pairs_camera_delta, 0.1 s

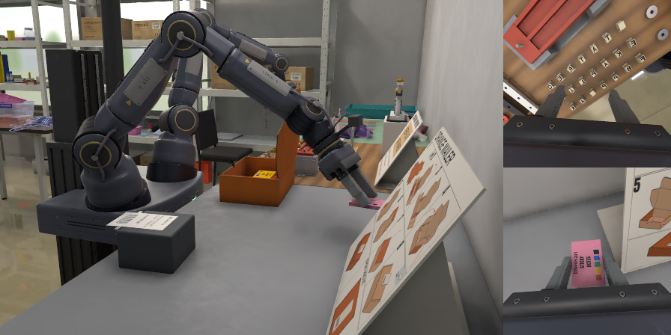R 249 64 922, 58 80 -15, -50 20 -84, 50. L 94 -162 1610, -1 97 24, -89 10 -44, 70. Base. Camera 1195, 1 -97 -24

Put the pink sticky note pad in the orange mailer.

R: position x=-51 y=-12 z=+15 rotation rx=+0.2 ry=-7.4 rz=-1.3 grip=-10 | L: position x=+0 y=+0 z=+0 | base forward=+0 left=+0 turn_left=+0.0
